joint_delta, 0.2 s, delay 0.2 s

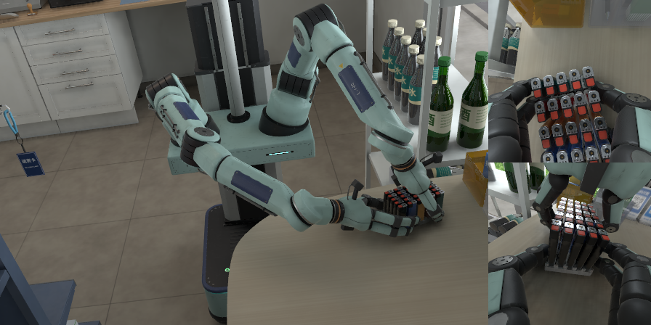R joints -15 92 47 40 -14 60 -23, 623 407 875, -23 90 -38, 94 30 14, 79, tips 0 -47 176, 15 61 178, -15 49 179. L joints -18 45 -46 86 -36 65 164, 599 494 878, -14 41 -90, 98 15 -9, 80, tips 0 49 177, 15 -61 178, -15 -46 179. Torso joints 425. Camera 1603 95 1772, -82 -5 -57, 3 99 -13

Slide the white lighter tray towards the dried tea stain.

R501500500502501499500488t500499500i500500500m500495500 L500500500501500497501486t500498500i500500500m500503500
